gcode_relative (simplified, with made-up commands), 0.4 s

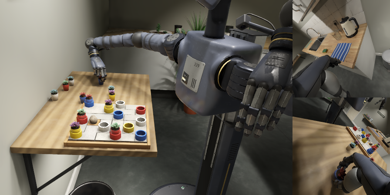R 353 -620 898, 0 0 -100, -23 97 0, 31, tips 15 21 125, 24 66 126, 7 68 125, -10 41 66, -22 39 60. L 230 399 1190, 0 0 -100, -87 -50 0, 96, tips 15 12 123, 21 -106 124, 4 -106 125, -13 -107 122, -28 -104 102. Camera 591 691 1410, -35 -83 -43, -93 36 6

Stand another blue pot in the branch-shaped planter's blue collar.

T1 G91 G1 X0.0 Y-0.3 Z17.8 A0.0 B0.0 C0.0 S15.0
T1 M100 (thumb) 0.9 1.1 0.0
T1 M100 (index) -0.9 -1.3 -0.9
T1 M100 (middle) 0.0 -1.2 -0.8
T1 M100 (ring) 0.1 -0.1 -4.5
T1 M100 (little) 0.6 -0.5 -3.5
